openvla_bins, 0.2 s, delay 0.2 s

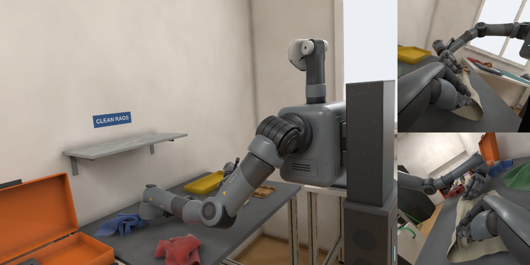R 169 282 1260, 44 45 -78, -89 8 -46, 0, tips 15 43 124, 24 49 125, 6 55 127, -13 48 120. L 22 322 1106, 90 39 -19, -36 43 -83, 0, tips 16 -42 124, 24 -55 126, 6 -51 127, -13 -48 121. Base. Camera 502, -8 -99 -13

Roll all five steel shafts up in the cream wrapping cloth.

128 128 128 128 128 128 0 128 128 128 128 128 128 128 128 128 128 128 128 128 128 128 128 128 128 0 128 128 128 128 128 128 128 128 128 128 128 128 128 128 128
